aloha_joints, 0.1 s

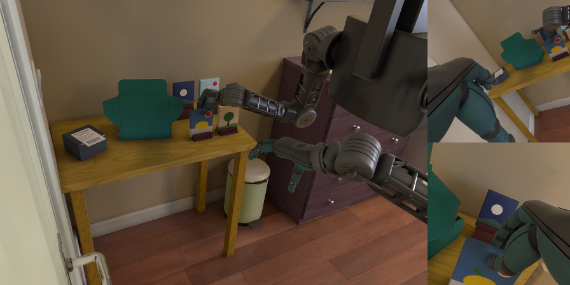R joints -15 12 12 129 -45 -98 80, 352 -514 134, 18 -40 -90, -14 -92 38, 14, tips 15 30 125, 22 59 126, 4 60 125, -12 61 122. L joints 33 52 -33 123 88 -54 -24, 457 90 273, 13 -38 -91, -31 86 -41, 96, tips 15 12 123, 21 -106 124, 4 -106 125, -13 -107 122. Torso joints 426. Base. Camera 923 579 752, -43 -73 -53, -88 47 7
[0.568, 0.913, -0.576, 2.150, 1.542, -0.938, -0.413, 1.00, 0.015, 0.012, 0.123, 0.021, -0.106, 0.124, 0.004, -0.106, 0.125, -0.013, -0.107, 0.122, -0.265, 0.207, 0.206, 2.244, -0.786, -1.702, 1.402, 0.15, 0.015, 0.030, 0.125, 0.022, 0.059, 0.126, 0.004, 0.060, 0.125, -0.012, 0.061, 0.122, 0.426, 0.000, 0.000, 0.000]

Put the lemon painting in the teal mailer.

[0.568, 0.913, -0.576, 2.150, 1.542, -0.937, -0.413, 1.00, 0.015, 0.012, 0.123, 0.021, -0.106, 0.124, 0.004, -0.106, 0.125, -0.013, -0.107, 0.122, -0.264, 0.207, 0.205, 2.243, -0.788, -1.703, 1.403, 0.22, 0.015, 0.026, 0.125, 0.022, 0.066, 0.126, 0.004, 0.066, 0.125, -0.012, 0.067, 0.122, 0.426, 0.000, 0.000, 0.000]
